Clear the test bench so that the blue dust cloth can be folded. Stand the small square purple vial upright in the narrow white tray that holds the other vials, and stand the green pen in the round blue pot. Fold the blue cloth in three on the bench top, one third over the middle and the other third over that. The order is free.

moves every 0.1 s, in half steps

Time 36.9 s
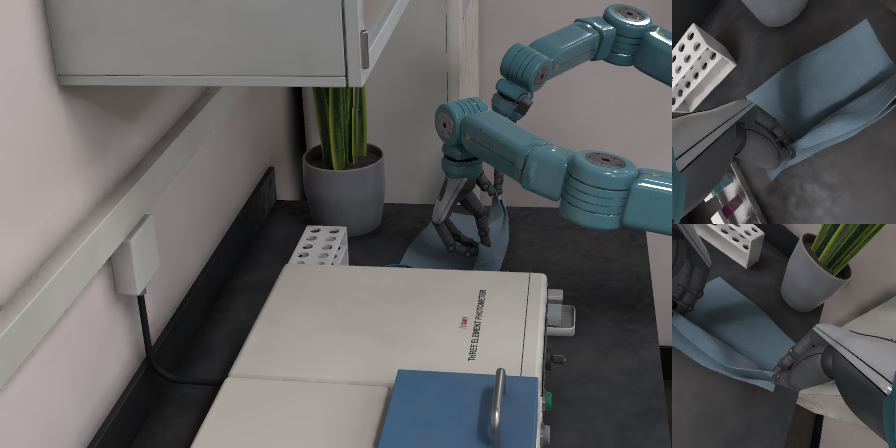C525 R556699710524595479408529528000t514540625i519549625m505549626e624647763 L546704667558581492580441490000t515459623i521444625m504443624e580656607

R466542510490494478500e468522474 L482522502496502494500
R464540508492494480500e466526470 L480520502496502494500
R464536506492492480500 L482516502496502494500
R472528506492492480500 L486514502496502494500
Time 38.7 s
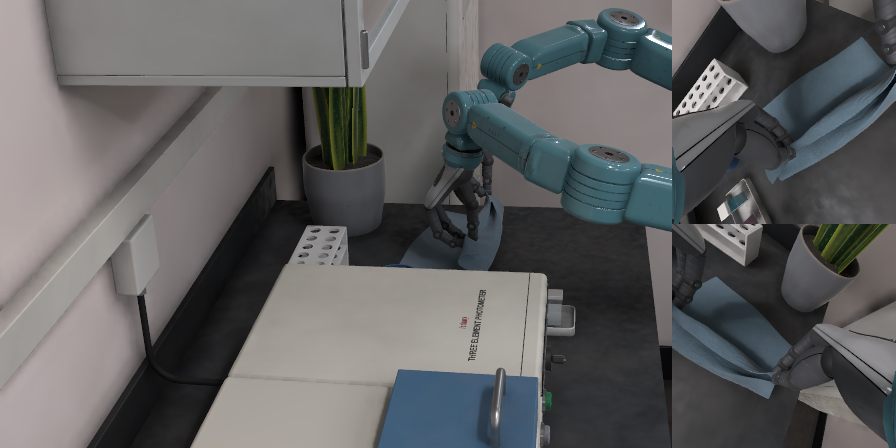C525 R553698712525594477409531528000t514540625i519549625m505549626e621648760 L541699668541591489588458477000t515459623i521444625m504443624e580653605

R524452496508508520500 L502456502512510524500
R522454498506508516500 L502456504512510522500
R520456498506506516500 L500456502512508522500
R518456498508506516500 L502458502512508522500
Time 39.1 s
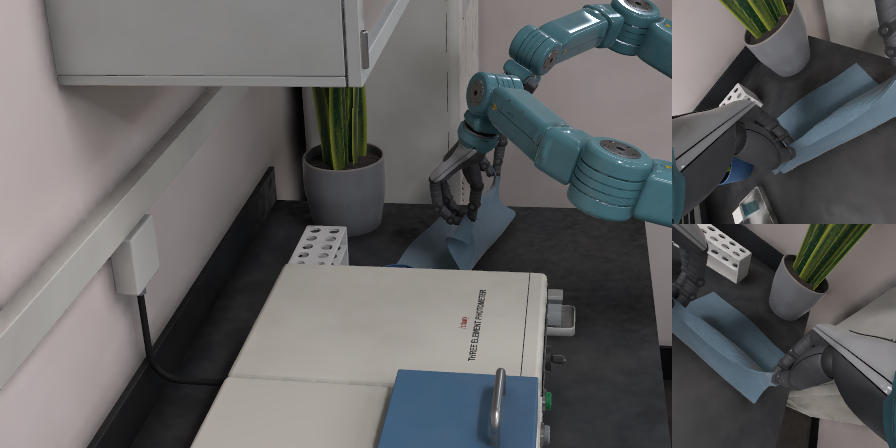C525 R557688712511598481408517534000t514540625i519549625m504549626e626642763 L541690669524597495592476469000t515459623i521444625m504443624e581648597

R518460496508506516500 L502462502512508520500
R516468496508506516500 L500468500512508520500
R512476498508506518500 L500476500510510520500
R508484498506506516500e514482502 L502484498510508520500e506488464
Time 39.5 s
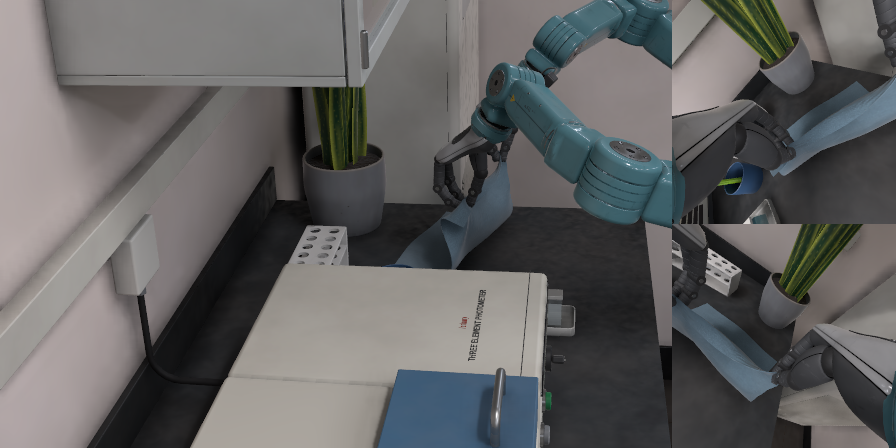C525 R559682711498599486408503539000t514540625i519549625m504549626e630638764 L541684669509600501592492461000t515459623i521444625m504443624e582646590

R504494500504504510500 L502492500508506512500e504492480
hold
L500500500500500500500
R500500500
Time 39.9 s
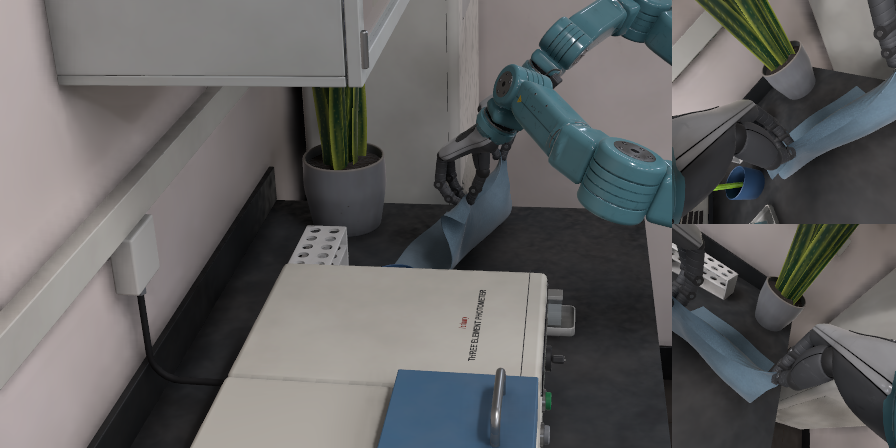C525 R559682711495599488408500540000t514540625i519549625m504549626e631637764 L541684669505600504591497460000t515459623i521444625m504443624e582645588

hold
hold
R520506488500502500500 L514506490500502502500
R540510476500504500500 L532510480502504502500
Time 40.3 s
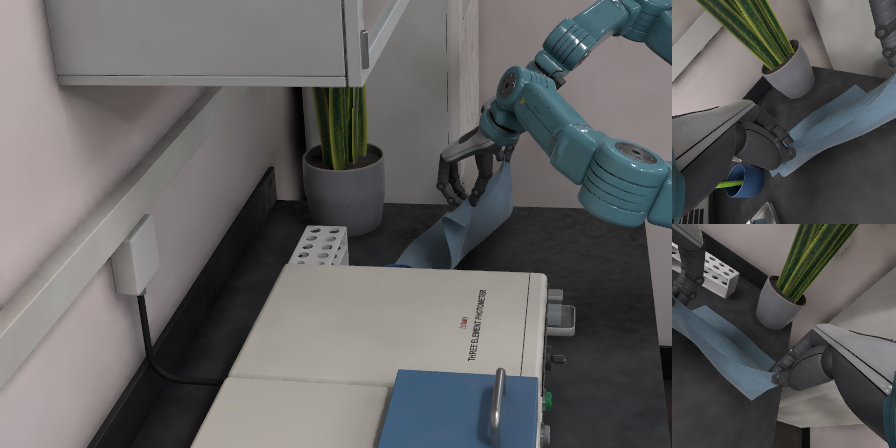C525 R562682710495599488409500541000t514540625i519549625m504549626e631636764 L543685668505600504591497459000t515459623i521444625m504443624e583645586

R550512469500504502500 L540514474502506504500
R548516471500504502500 L540518474502506504500
R546524473500504500500 L538526476
R546530473500504498500 L538532476500504500500
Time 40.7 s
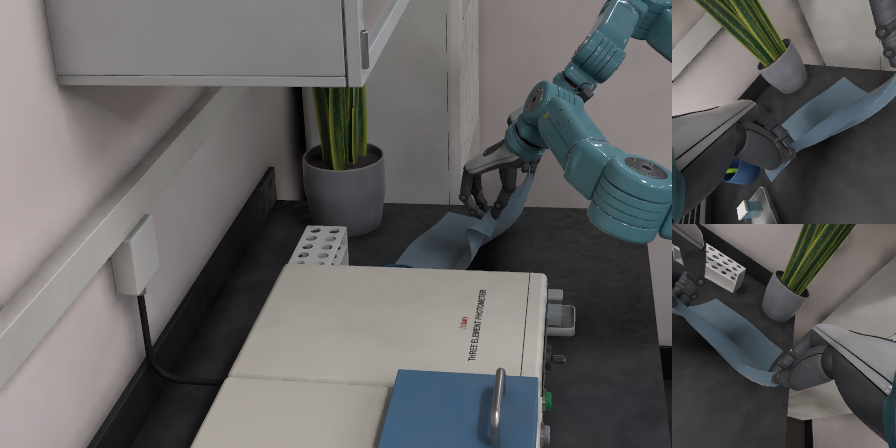C525 R572686703493599488410499544000t514540625i519549625m504549626e632635764 L551689663502600505590500456000t515459623i521444625m504443624e584646578

R544538474 L536538476
R540546476500502500500 L534542478500502500500
R536550480500502500500e488504490 L530546482500502500500e506512474
R530550482e484506488 L526548482
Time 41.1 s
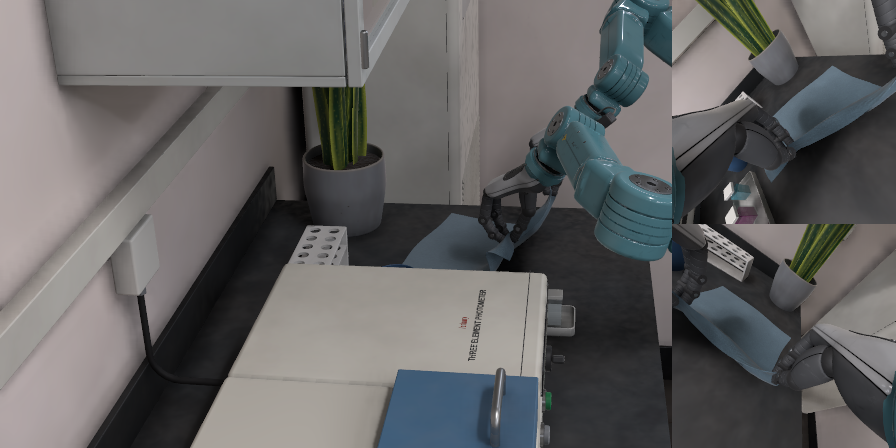C525 R580696699493599488411499545000t514540625i519549625m504549626e630636762 L558698658502600505589501454000t515459623i521444625m504443624e585650571

R524548484e482510490 L520544484
R518544488e482512490 L516540488
R512534492 L510530492
R508522494 L506522496
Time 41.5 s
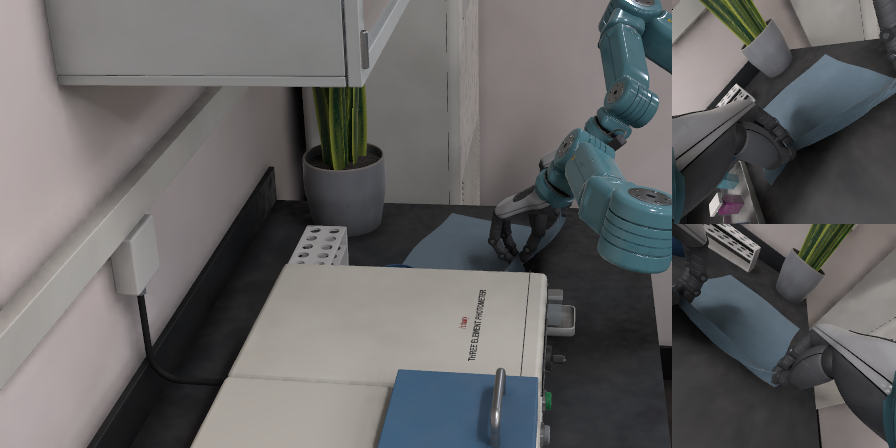C525 R584704696493599488411500545000t514540625i519549625m504549626e626638760 L561705656502600505589500454000t515459623i521444625m504443624e585653569

R504512498
hold
L500500500
hold
hold
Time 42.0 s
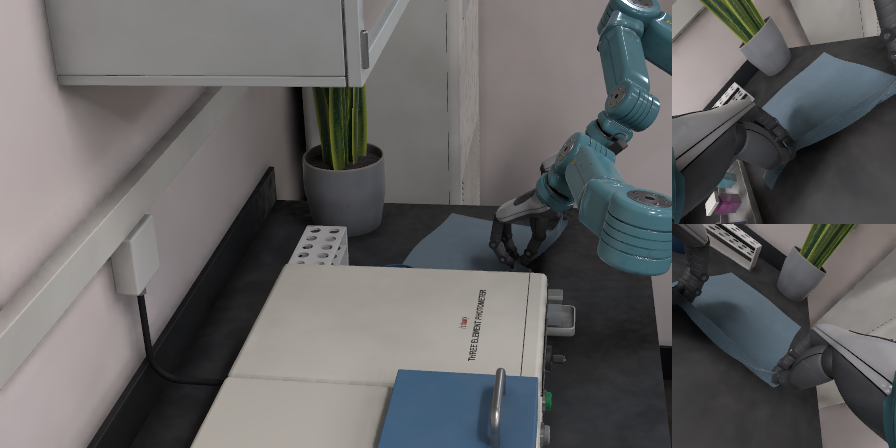C525 R584705696493599488411500545000t514540625i519549625m504549626e625639760 L561706656502600505589500454000t515459623i521444625m504443624e585654569

hold
R488496508492500486500 L488496504492502486500
R476492514486498472500 L476492508484502472500
R468490520482496466500 L470490514482502466500
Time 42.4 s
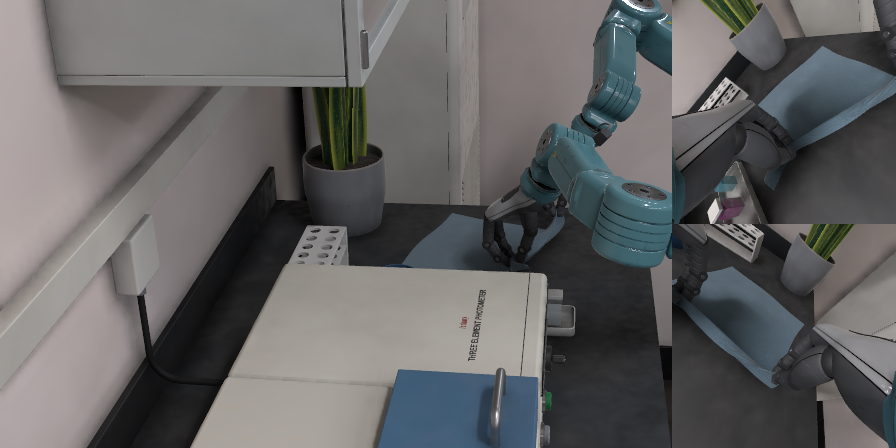C525 R581704698506598481411514544000t514540625i519549625m504548626e627640762 L558705657515599498588485454000t515459623i521444625m504443624e583653572

R468492518482496466500 L470492514482502466500
R468494518482496468500 L470494512484502468500
R466498520482494468500 L470496514484502468500
R464500520484494468500 L468500514482502468500
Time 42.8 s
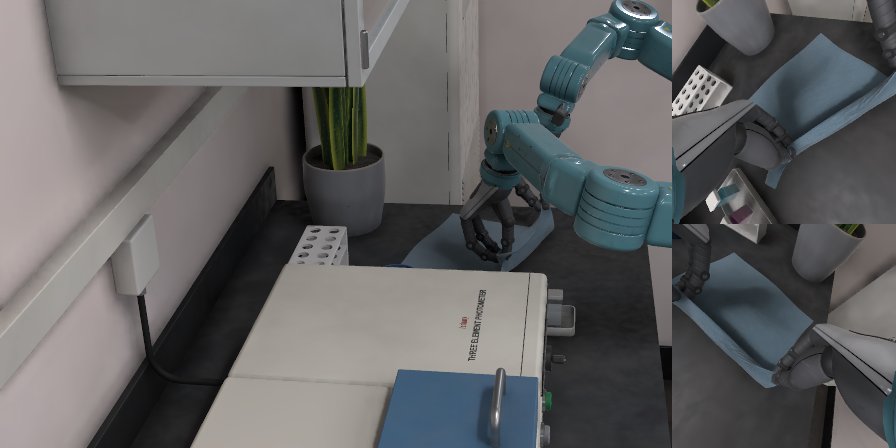C525 R575702701530591470416540537000t514540625i519549625m504548626e627645765 L553704659538591486580459456000t515459623i521444625m504443624e580653585

R462506520484496468500 L468504516482502470500
R462514520486496472500 L468510516486502476500
R464518518488496478500 L468514514490500480500
R468522516490496484500 L472518512492498486500
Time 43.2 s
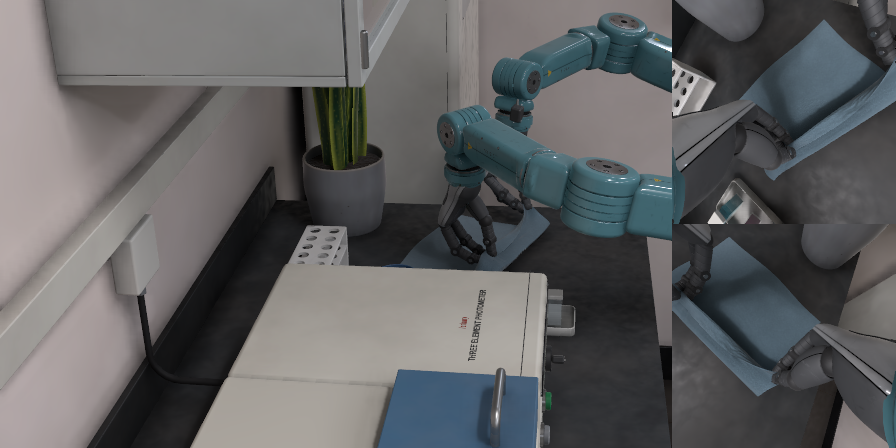C525 R568705704547580463425558530000t514540625i519549625m504548626e622651762 L548706662554581477571442460000t515459623i521444625m504443624e579656601

R472524516492498486500 L474520510494498490500
R480520512494498488500 L478518508494498492500
R486514508494498488500 L484512506496498492500
R494508504e492500490 L494506502
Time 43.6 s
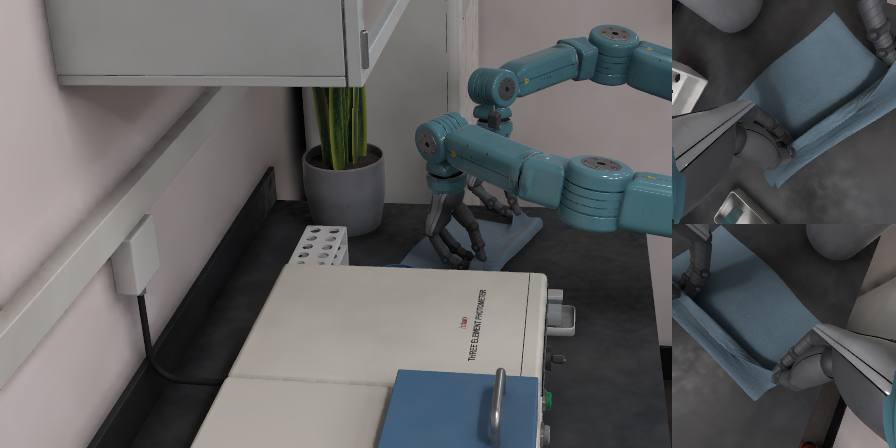C525 R564708706555573459430567526000t514540625i519549625m504548626e618655759 L544709664560576475567436463000t516459623i521444625m504443624e580660612

Re498496496
hold
hold
hold
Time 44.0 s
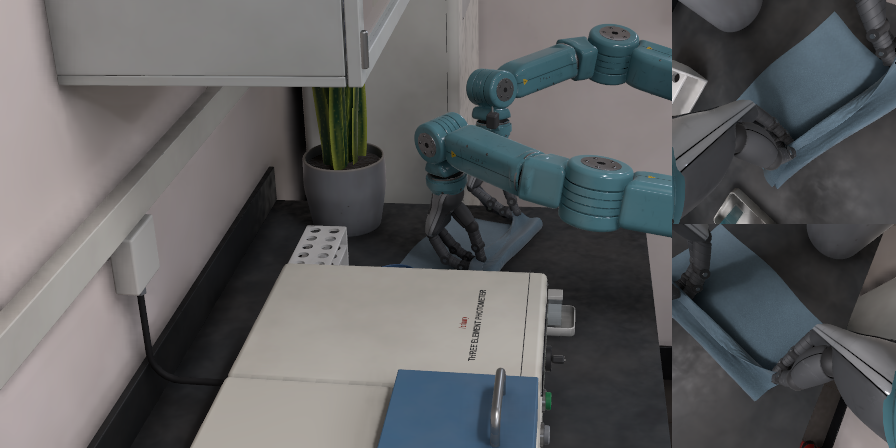C525 R564708706555573459430566526000t514540625i519549625m504548626e618655759 L544709664559577475567436463000t515459623i521444625m504443624e580660613

hold
R492502506 L492500502
R484504510 L488500506
R484504510 L488500506
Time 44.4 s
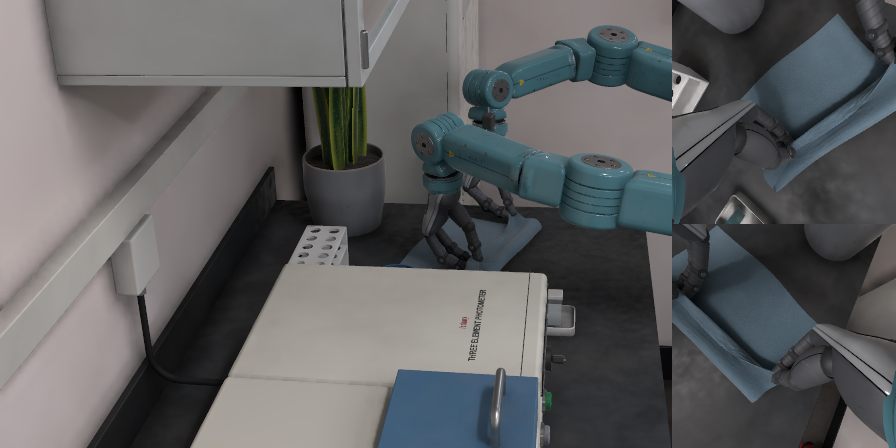C525 R562709708554573459430566526000t514540625i519549625m504548626e617655758 L543709665559577475567436463000t516459623i521444625m504443624e581660615

R488502508 L492498504
L494498502t500497499i500502499m500498500
Lt500508501i500493500m500492501
Lt500516501i500488500m500488501
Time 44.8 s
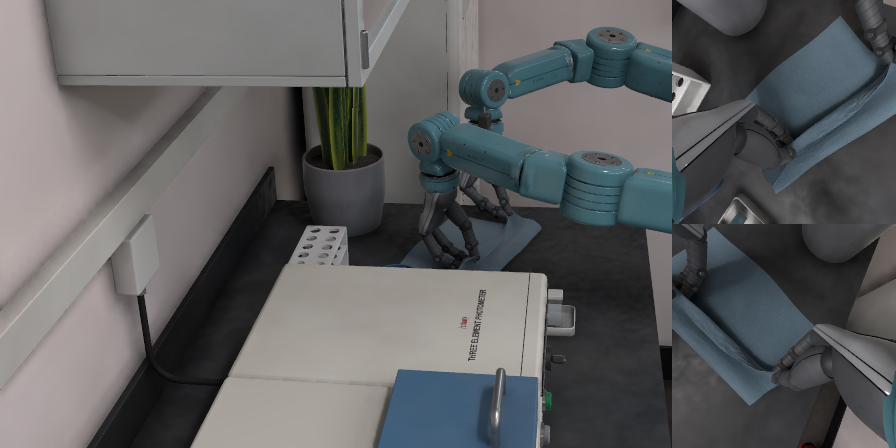C525 R561709708554573459430566526000t514540625i519549625m504548626e616656757 L541709665559577475567436463007t516462623i521441624m504438625e582660619

Lt500517501i500487501
Lt500511501i500492501
hold
hold
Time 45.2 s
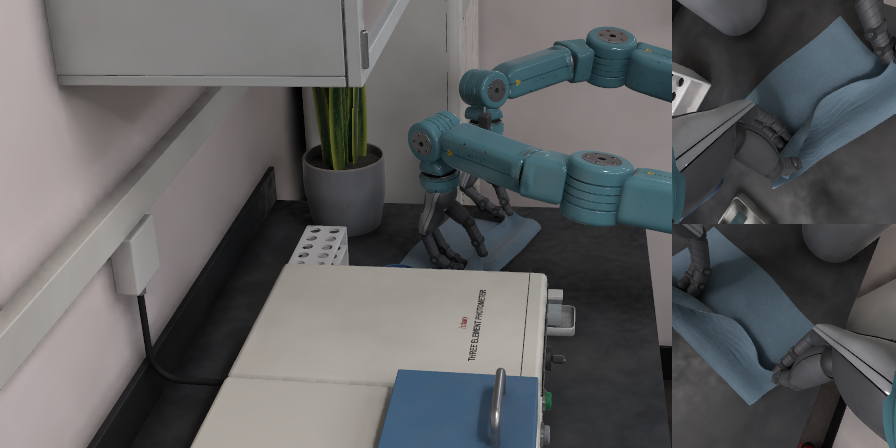C525 R561709708554573460430566526000t514540625i519549625m504548626e616656757 L542709665559577475567436463030t515476625i521431625m504432625e581660619

L500498500m500498501
L496490502502500506500
L492480504506500512500
L490472506508498518500
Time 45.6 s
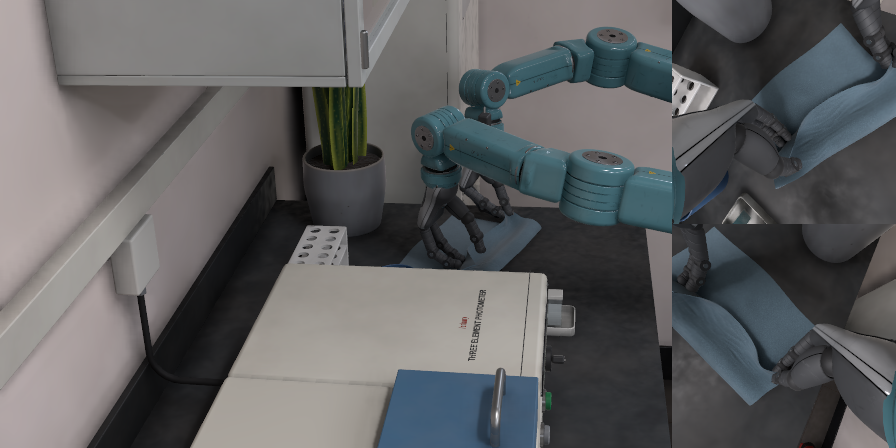C525 R561709708554573460430566526000t514540625i519549625m504548626e616656757 L540706666555581477571441461031t515476625i521431625m504430626e581659616

L490468506510498520500m500501500
L490470506512500522500e494472456
L490472506512500522500e498472456
L490476506514500524500e499476454
